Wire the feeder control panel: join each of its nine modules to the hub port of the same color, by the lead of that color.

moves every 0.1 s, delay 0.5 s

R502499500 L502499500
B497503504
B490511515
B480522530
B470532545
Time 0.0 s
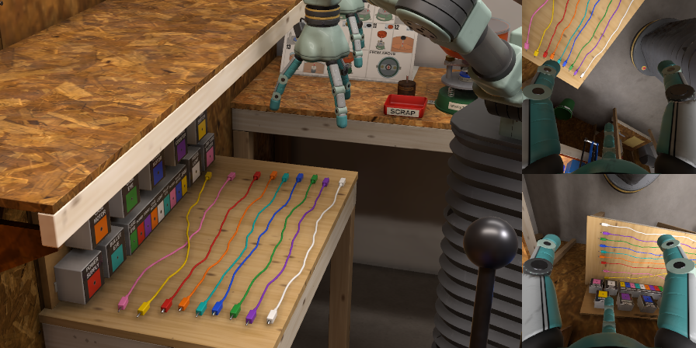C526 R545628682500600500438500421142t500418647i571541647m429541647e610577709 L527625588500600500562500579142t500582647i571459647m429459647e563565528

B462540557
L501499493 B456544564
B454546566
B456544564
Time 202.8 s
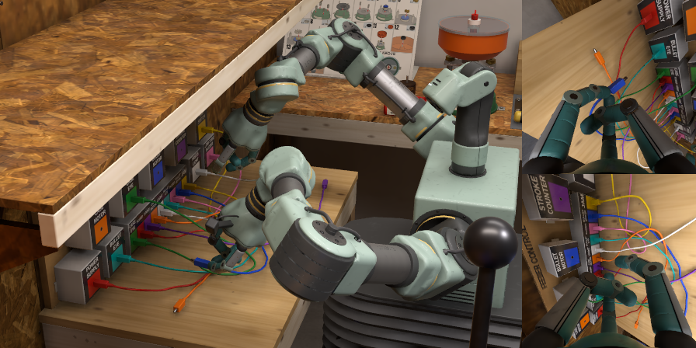C526 R485675638456583535543554427028t500528602i517509646m483510647e547621678 L477688566445581518422442525013t500472600i506497643m493496643e515637488

R562521547503530494500 L487482576499500496500
R560518546503530495500 L487488576499500497500
R555518542503528495500 L486494575499500497500
R543519534502524495500 L485500570
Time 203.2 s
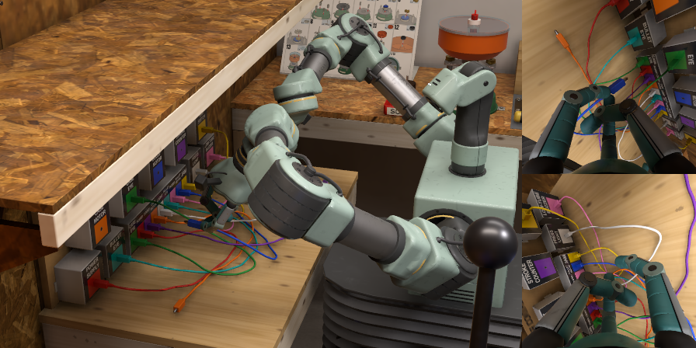C526 R505685654476583550519554418028t500528602i517509646m483510647e551622687 L473678588448584516420446526013t500472600i506497643m493496643e509625512

R530520525502519496500 L484505561500500498500
R517518515501513497500 L482509545500500498500
R508514507501509498500 L482510529
R503508502 L484508515500501499500
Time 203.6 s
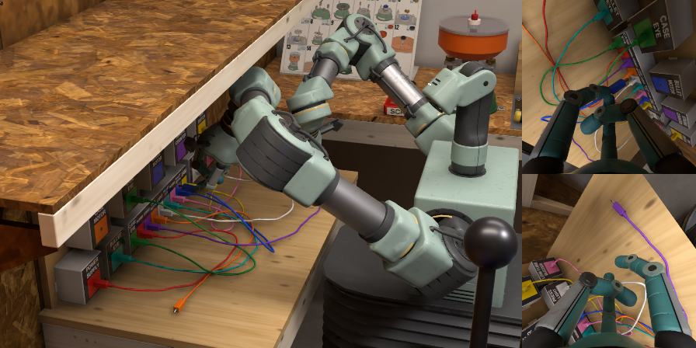C526 R526693670499582557494557418028t500528602i517509646m483510647e557626698 L468673613453587515417450527013t500472600i506497643m493496643e505621538

L488506506
L493503501
hold
hold
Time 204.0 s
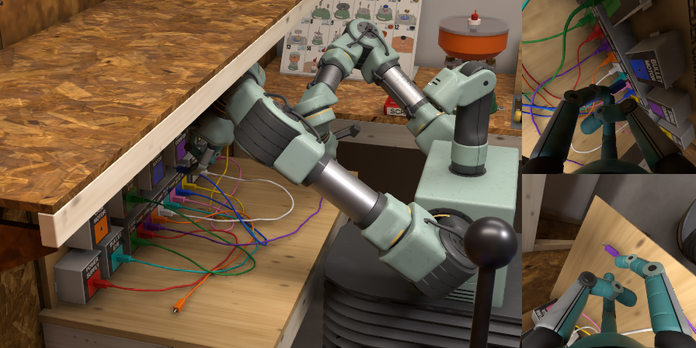C526 R536699678515581557479558422028t500528603i517509646m483510647e558631704 L463675633456589514416454528013t500472600i506497643m493496643e504625557

hold
hold
hold
hold
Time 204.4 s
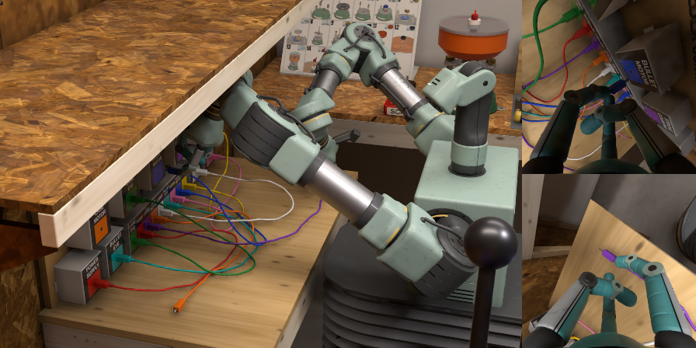C526 R536701678517581556477559422028t500528602i517509646m483510647e558632704 L459677636457589514416454528013t500472600i506497643m493496643e503627559

R500499498 L501498498
hold
hold
L500498499
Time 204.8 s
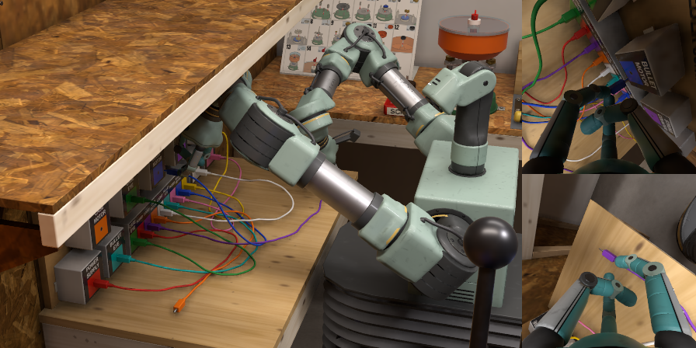C526 R536701678517581556477559422028t500528603i517509646m483510647e558632704 L458677635456589514416454528013t500472600i506497643m493496643e503627559

hold
hold
hold
R502503501500496501500 L496500498
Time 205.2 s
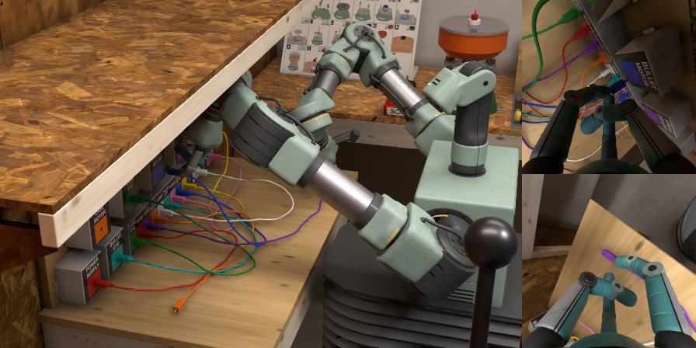C526 R536701678517581556477559422028t500528602i517509646m483510647e557632704 L459677635456589514416454528013t500472600i506497643m493496643e503627559

R504508503500492501500 L491501498
R505514504500490501500 L490503499
R505516504500491500500 L494504501
R504514503 L498504503
R503510502 L500503503
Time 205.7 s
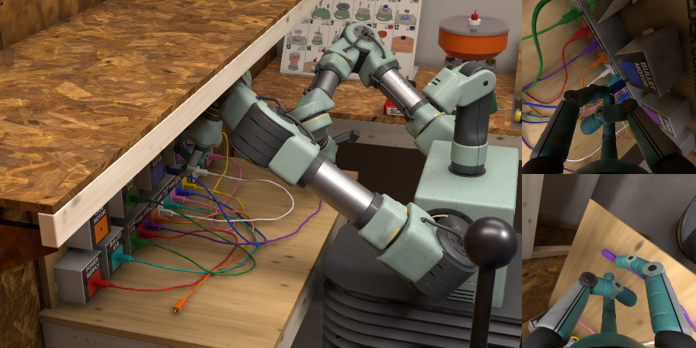C526 R536701678517581556477559422028t500528602i517509646m483510647e558632704 L458677635456589514416454528013t500472600i506497643m493496643e503627559

L499501502
R501502500i500501501 L498500501
Ri500502501m500502501 L497498502
Ri500504502m500504502 L497497503
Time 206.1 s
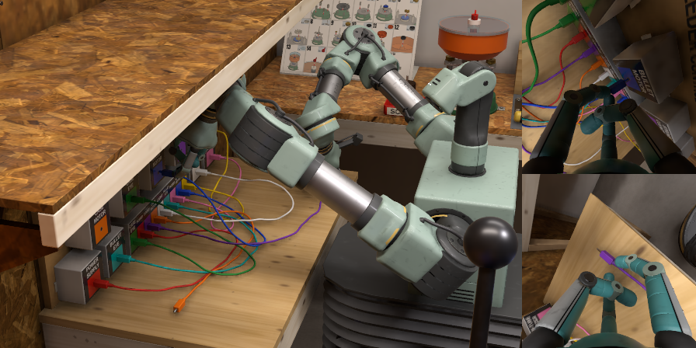C526 R537706680510581558485559420028t500528602i517509646m483510647e558635706 L455678635456589514416454528013t500472600i506497643m493496643e502629560

Ri500506502m500506502 L498496503
Ri501508503m499507503 L498496503
Ri501509503m499509502
Ri501510503m499510502
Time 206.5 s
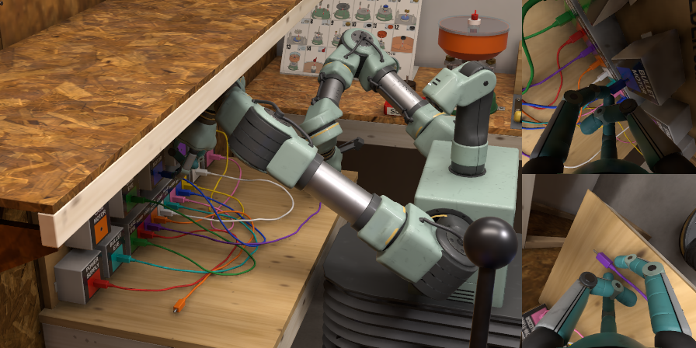C526 R537707680510581558486559420027t500528602i516508646m483508646e557636706 L455679636456589514416454528013t500472600i506497644m493496643e502630561

hold
hold
Ri484491492m515492493
Ri483491490m516491491
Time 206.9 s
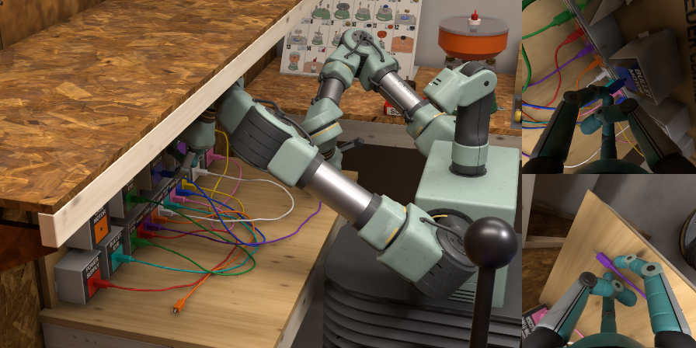C526 R537707680510581558486559420027t500528603i516508647m484508647e557635706 L455678637457589514416454528014t500472600i506495644m493494643e502630562

Ri486491491
Ri492497496m508497496
Ri490498495m509499496
Ri489497494m510499496
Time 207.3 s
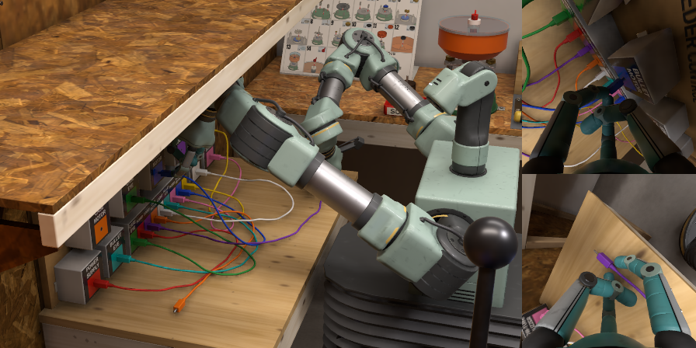C526 R537707680510581558486559420024t500528602i513508647m486509646e557635706 L454678637457589514416454528014t500472600i506495644m493494643e502630562

hold
Rt500500498i488496492
Ri487496492
hold
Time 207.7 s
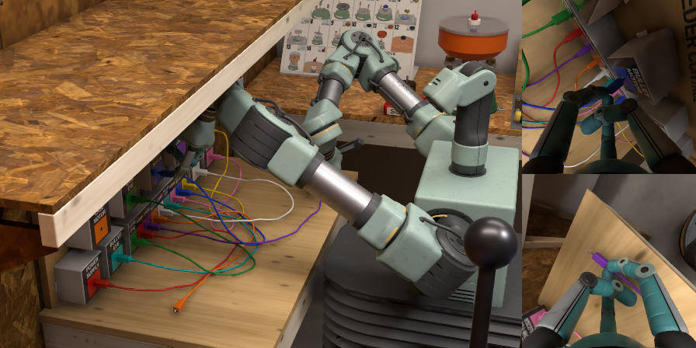C526 R537708680510581558486559420012t500528603i507501643m492502643e557636706 L454678638457589514416455528015t500472600i506495644m493494643e502630562

hold
L497498500
L495497501
L491496502
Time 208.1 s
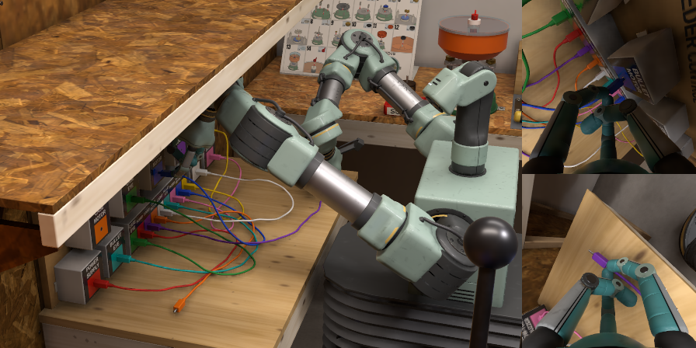C526 R537708680510581558486559420012t500528601i507501643m493501643e557636706 L454678638457589514416455528015t500472600i506495644m493494643e502630562

L488497502
L486497502t500500502
L486498501i491508494m510507493
L486498501i491511494m510509493
L489499501t500500499
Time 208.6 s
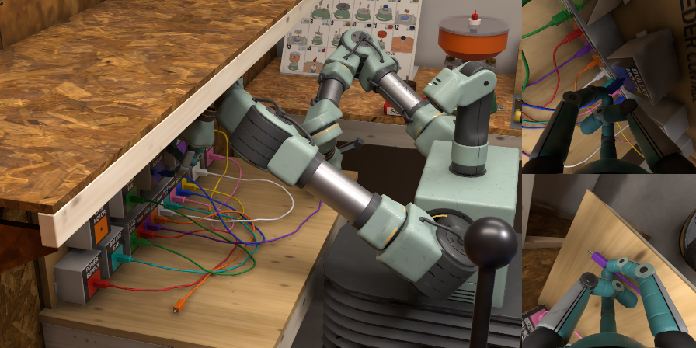C526 R537708680510581558486559420012t500528600i506500642m493501643e557636706 L454678638457589514416455528016t500472600i506494644m493493643e502630563

L493499500t500500498i491510494m510508493
L498500499
L504501498
L508502498
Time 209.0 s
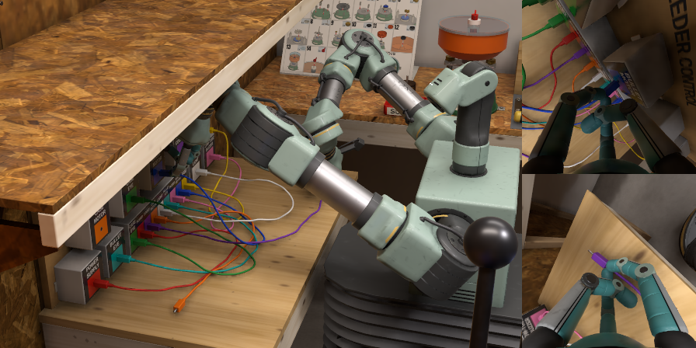C526 R537708680510581558486559420012t500528601i506500642m493501643e557636706 L451677638457589514415455528020t500472602i506489645m492489644e502631565

L508501498
hold
Lt500500502i491504495m510502494
hold
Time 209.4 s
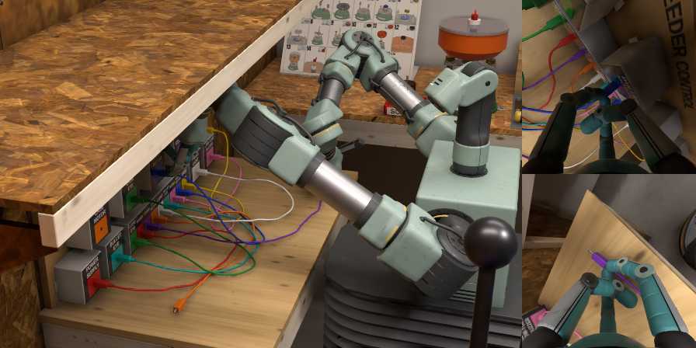C526 R537708680510581558486559420012t500528600i506500642m493501643e557636706 L451677638457589514415455528021t500472600i506489645m492489644e502631565

Li490502495
Lt500500499
Lt500500498i508495499m492495499
hold
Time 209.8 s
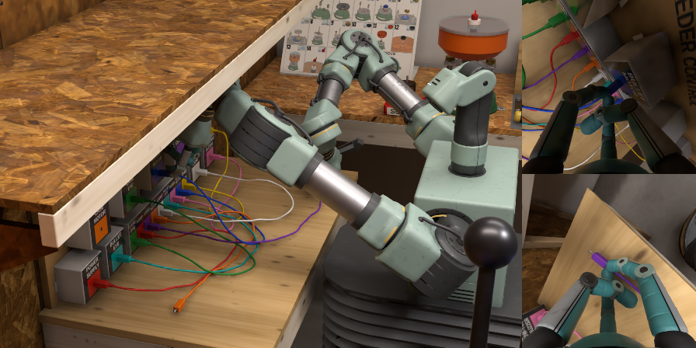C526 R537708680510581558486559420012t500528601i506500642m493501643e557636706 L453678638456589514416454528015t500472600i507495644m492495643e502630563

Li508496499m492496499
Lt500500501i508496502m492497502
L501499499i504498503m496499504
Lt500500502i502499503m500501504
Li499501502m501501503
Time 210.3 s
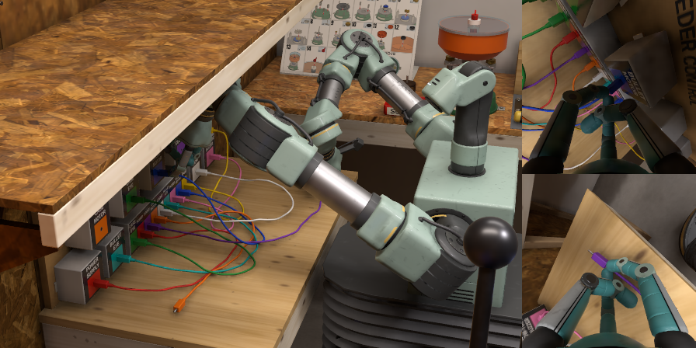C526 R537708680510581558486559420012t500528600i506500642m493501643e557636706 L453678638456589514416454528018t500472600i509494643m490493642e502630563

hold
hold
hold
R500494497500498500500 L502495498
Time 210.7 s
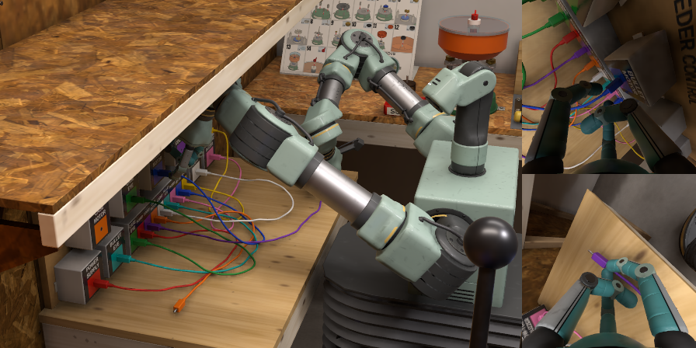C526 R537708680510581558486559420012t500528601i506500642m493501643e557636706 L453678638456589514416454528031t500472601i518489645m482489645e502630563

R499488495500495500500 L504490497500499500500
R496478492499489500500 L508484489500494500500
R490471489499484500500 L511482478500488501500
R478465488498477499500 L513484462499479502500
R465464488498472499500 L514488448499472503500
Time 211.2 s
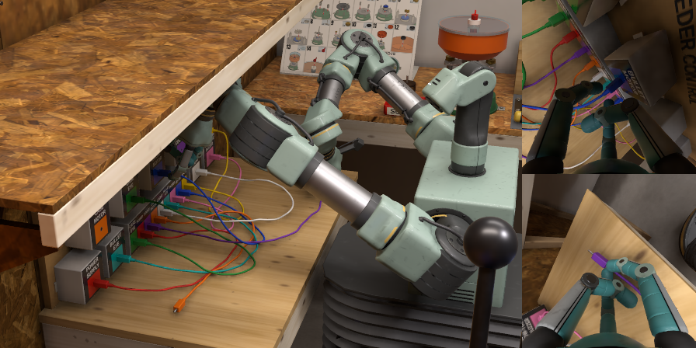C526 R537708680510581558486559420012t500528601i506500642m493501643e557636706 L453678638456589514416454528029t500472602i516490646m483490647e502630563

R453464489498468498500 L514493438498466503500
R445465489498466498500 L514496435498463503500
R440468489498465498500 L514497433498461504500
R437471489497465498500 L513499433498460504500
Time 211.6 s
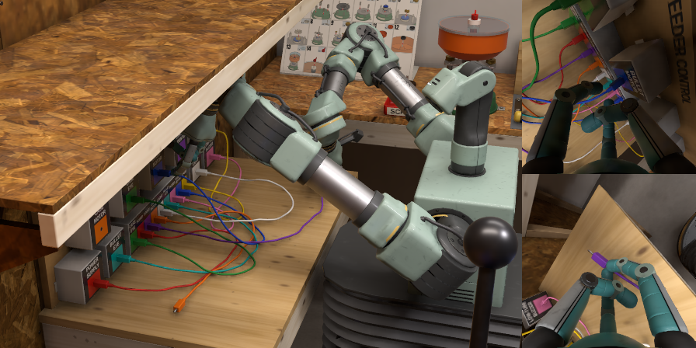C526 R534700677501582558499558418012t500528600i506500642m493501643e560629704 L456673633454589509414453519029t500472602i516490646m483490647e505625560

R436474489497464499500 L513504435498460504500
R435476489497464499500 L512511439498461503500
R436476489497464499500 L511523444498461503500
R437476490497464499500 L510533450497461503500
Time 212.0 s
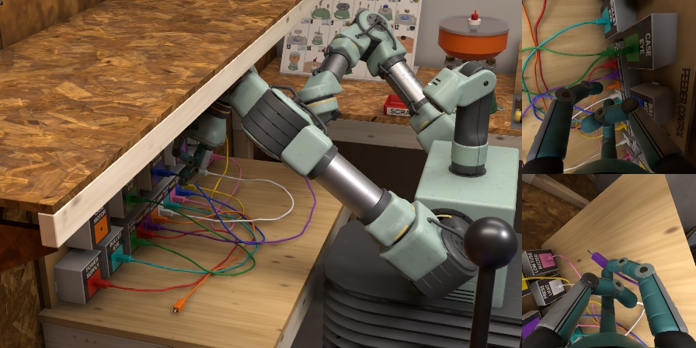C526 R516689674483584552531555422012t500528601i506500642m493501643e563623701 L460671612451587489415450485029t500472602i516490646m483490647e509618551

R442478491497466499500 L509541455497462503500
R447483494497469499500 L509543460498463503500
R458492498498475500500 L506540468498468503500
R467499501498480500500 L504535476498474502500
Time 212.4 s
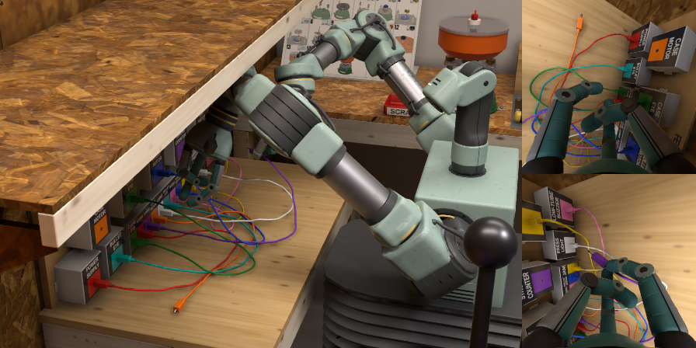C526 R495681670466586538561551439012t500528600i506500642m492501643e561624699 L464674591458584467431446451029t500472602i516490646m483490647e511615544

R478504503499486500500 L502526486499482502500
R486504503499491500500 L501518492499488501500
R494502502
L501503498500497500500
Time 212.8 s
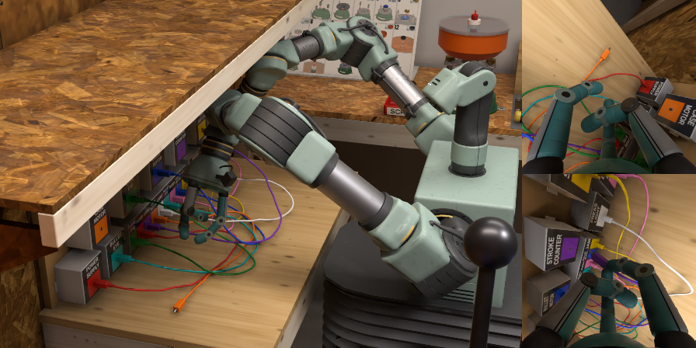C526 R476675667457588522580548463012t500528601i506500642m492501643e556628699 L467688576473582450459443429029t500472602i516490646m483490647e506621542

hold
hold
hold
hold
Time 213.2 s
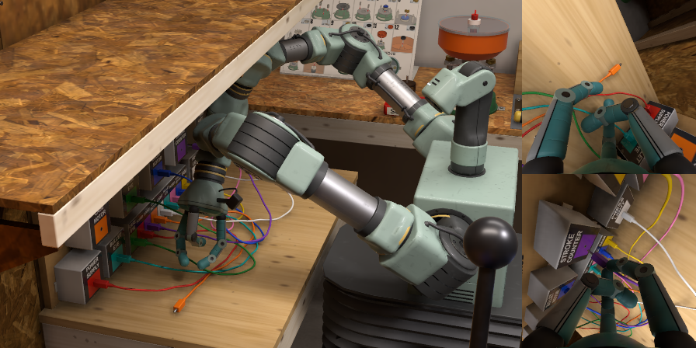C526 R470677668455588515584547473012t500528601i506500642m492501643e553631699 L467696573481581444473441424029t500472602i516490646m483490647e502626542

hold
hold
L501499500
hold
hold
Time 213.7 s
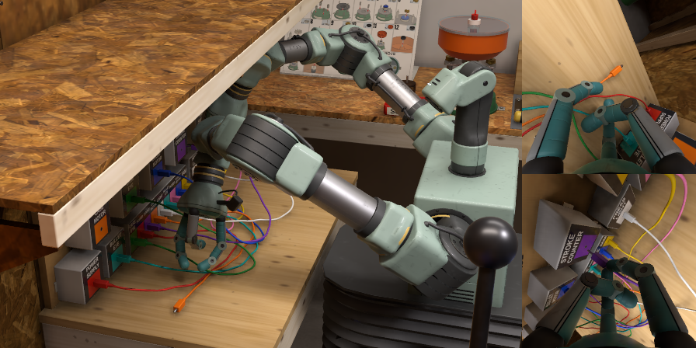C526 R470677668455588515584547473012t500528601i506500642m492501643e553632700 L467696572481581444474441423029t500472602i516490646m483490647e502626542

R497501501500501500500 L498502492
R493503501500502500500 L495505483500501500500
R492504500 L492512475
R493504498 L491518473
R496504498 L493524479500501501500
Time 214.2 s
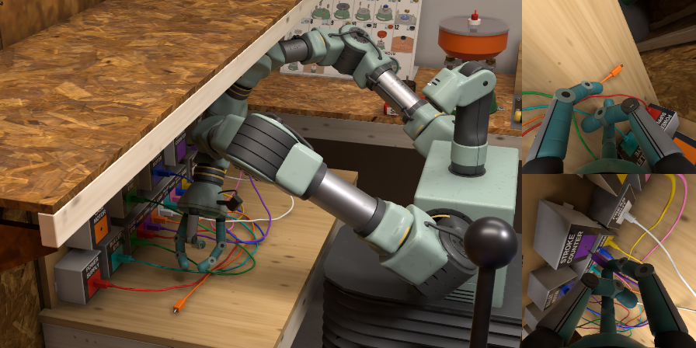C526 R470677668455588515584547473012t500528601i506500642m492501643e553632700 L467696573481581444473441423029t500472602i516490646m483490647e502626542

R497503498 L496525486
R498502499 L498521493
R498500500 L499514496
R497498501
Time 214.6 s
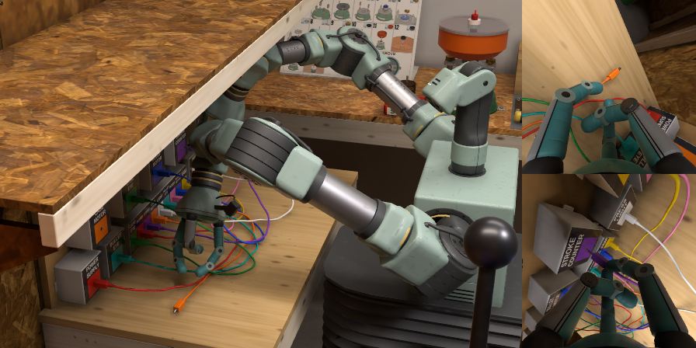C526 R468678668455588515584547472012t500528600i506500642m492501643e552633698 L466699567481581445473441424029t500472602i516490646m483490647e500628537

R497496502 L501502499
R497496502 Li501498501m500499501
Li502497502m501497502
Li502495502m501496502
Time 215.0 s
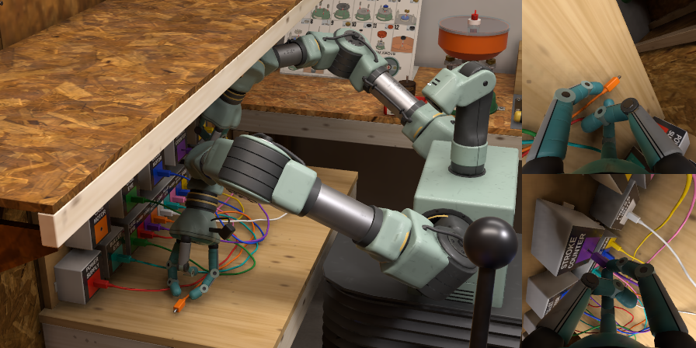C526 R466680668455588516583547472012t500528601i506501642m493501643e551633698 L464707563480581445473441424029t500472602i516490646m483490647e498632534

Li503494503m500494502
Li503493503m499493502
Li504492503m498492502
Li485506495m516506494
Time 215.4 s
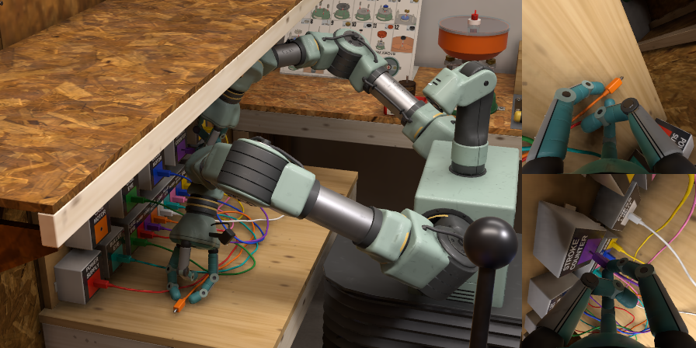C526 R466679668456588515584547471012t500528600i506502643m492502643e550633698 L464707563479581445473441424027t500472602i516492646m483492646e498633534

Li483508491m517507492
Li486507492m512507493
Li490504494m509503495
Li490502495m508500497
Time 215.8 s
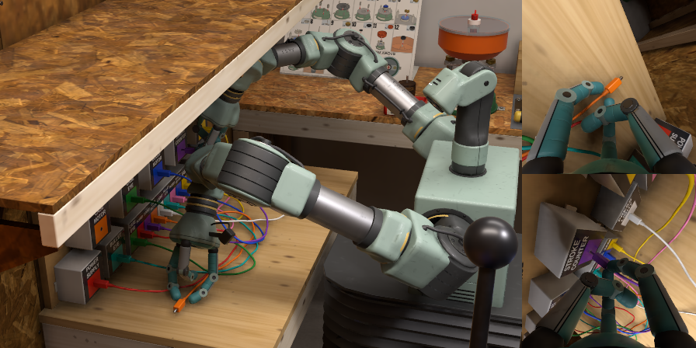C526 R465679668456588515584547472012t500528601i506502643m492503643e550633697 L464707563479581445473441424027t500472602i516491647m484491647e498633534

Li489502495
Lt500500499i489502494
Lt500500498i489503494m508500496
Lm509500496
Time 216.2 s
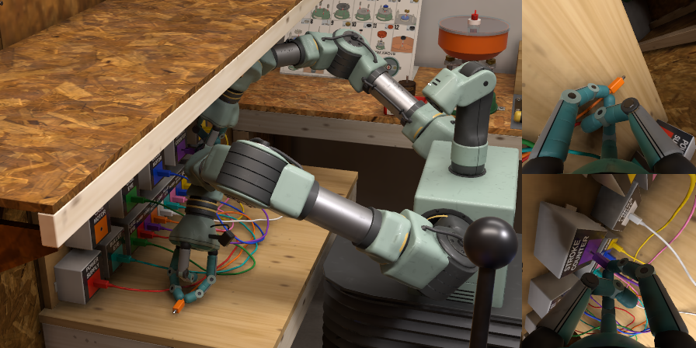C526 R465679668456588515584547472012t500528601i506502643m492503643e550633697 L464708562480581445473441424014t500472602i508497643m492497643e498633534

hold
hold
hold
R497498502
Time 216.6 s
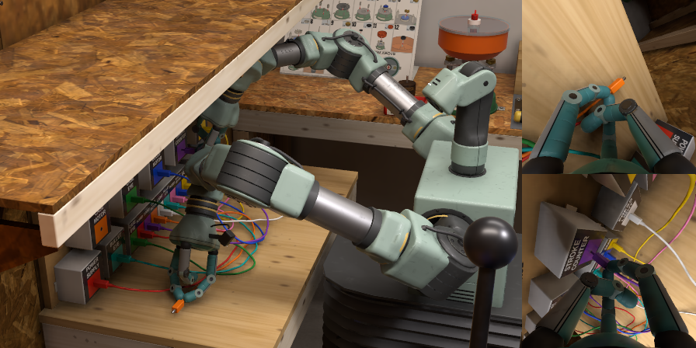C526 R465679668456588515584547472012t500528600i506502643m492503643e550633697 L464708562480581445473441424013t500472601i507497643m493496644e498633534

R494498503
R490497504
R489498504
R487497505t500500501
R486498506i487491490m510494494
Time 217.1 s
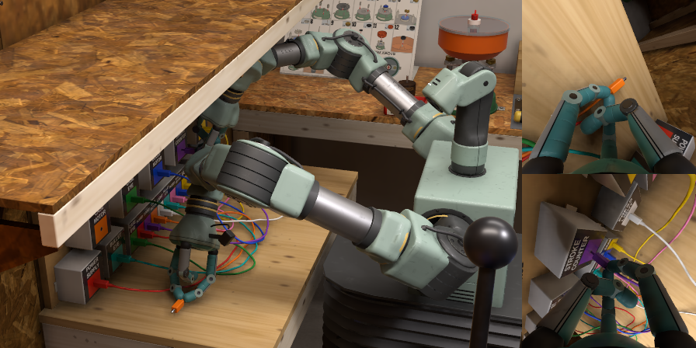C526 R465679668456588515584547472012t500528601i506502643m492503643e550633697 L464708562480581445473441424013t500472600i507497643m493496644e498633534

R486498507t500500502m510492494
R489499505i488489490
R493500504i487489490m510492494
R498501502t500500498
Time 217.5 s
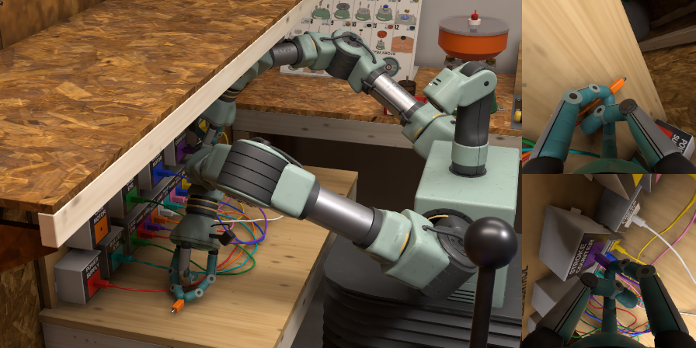C526 R463678669456589515584546471016t500528601i506507644m492507644e549634696 L464708562480581445473441424013t500472600i507497643m493496644e498633534

R503502500
R507503499
R507502498
R505501499
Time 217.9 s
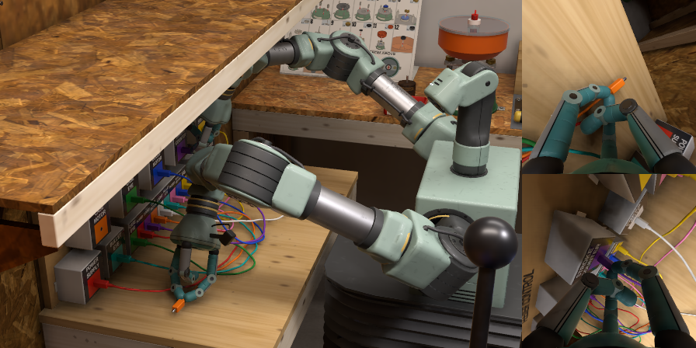C526 R461678669457589515584546471019t500528603i507510644m493510644e547634695 L464708562480581445473441424013t500472600i507497643m493496644e498633534

Rt500500501
Ri487495491m510499495
Rt500500502i487496492
hold
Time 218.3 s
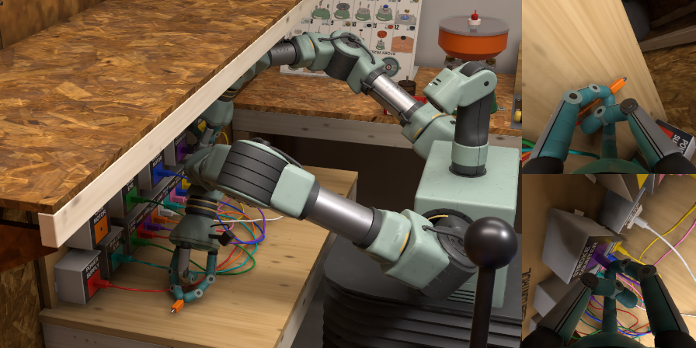C526 R463679669456588515584547472014t500528601i507504643m492504643e549634696 L464708562480581445473441424013t500472600i507497643m493496644e497633534

hold
Rt500500498
R502498501
hold
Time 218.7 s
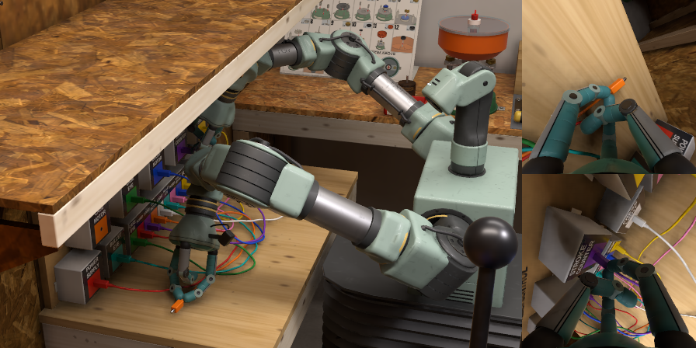C526 R463679669455588515584547472013t500528602i507502643m493503643e549634697 L464708562480581445473441424013t500472600i507497643m493496644e498633534

hold
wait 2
Rt500500502i506504501m492505501
Ri508505499m492505499
Rm492505499
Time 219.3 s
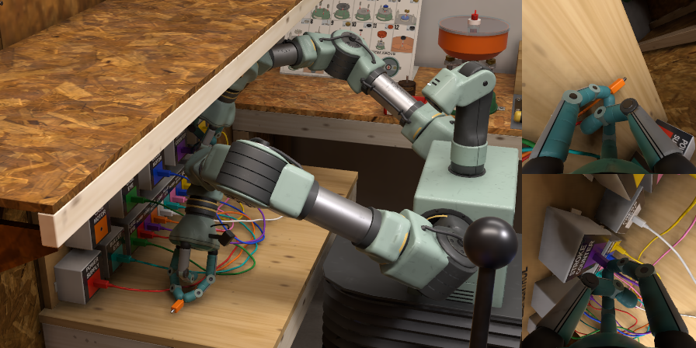C526 R463679669455588515583547472013t500528601i507502643m492502643e549634697 L464708562480581445473441424013t500472600i507497643m493496644e498633533

Ri511506502m490506501
Rt500500498i506504503m496503503
Ri502503504m499502504
hold
Rm502500501
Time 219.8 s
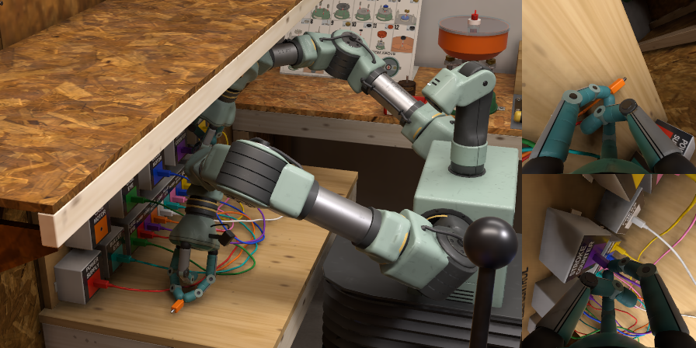C526 R463679669455588516583547472020t500528602i511505642m487506642e549634697 L464708562480581445473441424013t500472600i507497643m493496644e498633534

hold
Rt500500501
hold
Rt500500501
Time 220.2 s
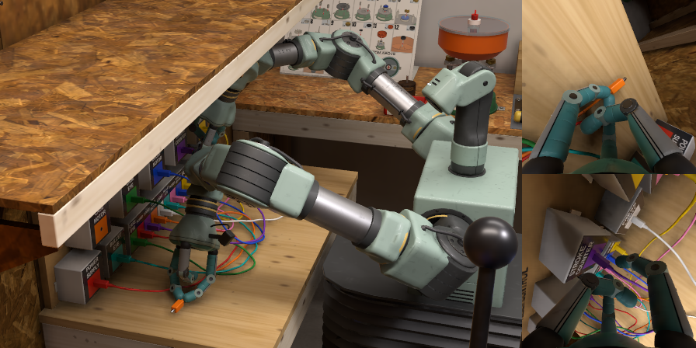C526 R463679669455588516583547472030t500528601i518510646m481510646e549634697 L464708562480581445473441424013t500472600i507497643m493496644e498633534

Rt500500501
hold
R501497500 L501496501501502500500
R502495499 L502491503501507500500
R507490500500501500500 L502483506502514501500
R513485501 L501474507503523501500
R524483506 L498467508504530501500
R536484512500502501500 L492464507504534501500
